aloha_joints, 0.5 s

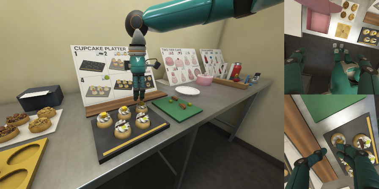R joints 83 72 -76 105 90 -78 -98, 461 -268 75, 0 1 -100, -86 51 1, 23, tips 0 -21 146, 12 19 146, -12 20 147. L joints 117 73 -60 101 -58 115 -26, 383 215 412, -1 -1 -100, 0 -100 1, 126, tips 0 75 145, 12 -74 147, -12 -74 147. Torso joints 470. Base. Head -39 24. Camera 179 -59 234, 71 -58 -41, -63 -77 0
[2.047, 1.270, -1.043, 1.760, -1.021, 2.003, -0.446, 1.00, 0.000, 0.075, 0.145, 0.012, -0.074, 0.147, -0.012, -0.074, 0.147, 1.446, 1.255, -1.324, 1.831, 1.579, -1.363, -1.714, 0.18, 0.000, -0.021, 0.146, 0.012, 0.019, 0.146, -0.012, 0.020, 0.147, 0.470, 0.000, 0.000, 0.000, -0.687, 0.420]

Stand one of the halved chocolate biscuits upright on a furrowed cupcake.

[2.047, 1.270, -1.044, 1.760, -1.021, 2.003, -0.447, 1.00, 0.000, 0.075, 0.145, 0.012, -0.074, 0.147, -0.012, -0.074, 0.147, 1.454, 1.301, -1.305, 1.945, 1.588, -1.382, -1.642, 0.19, 0.000, -0.020, 0.146, 0.012, 0.020, 0.147, -0.012, 0.019, 0.147, 0.470, 0.000, 0.000, 0.000, -0.686, 0.419]
